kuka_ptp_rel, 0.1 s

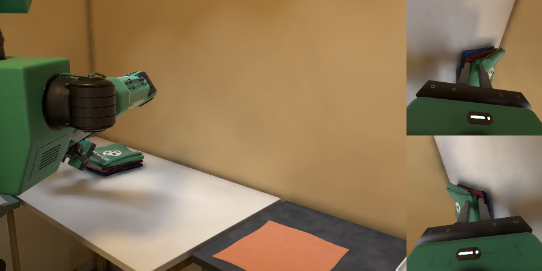R joints 87 -3 -123 89 -134 93 -134, 617 9 59, 68 -41 -60, -52 31 -80, 22. L joints 64 43 -91 100 24 -35 -34, 683 125 59, 68 -41 -61, 52 -32 79, 22. Torso joints 642. Base. Camera -843 -713 631, 94 20 -28, 21 -98 1

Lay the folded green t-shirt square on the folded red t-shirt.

R: PTP_REL {A1 0.09, A2 -0.35, A3 0.12, A4 0.55, A5 0.13, A6 0.69, A7 0.60}
L: PTP_REL {A1 -0.10, A2 0.87, A3 0.11, A4 1.19, A5 -0.14, A6 -0.29, A7 0.15}
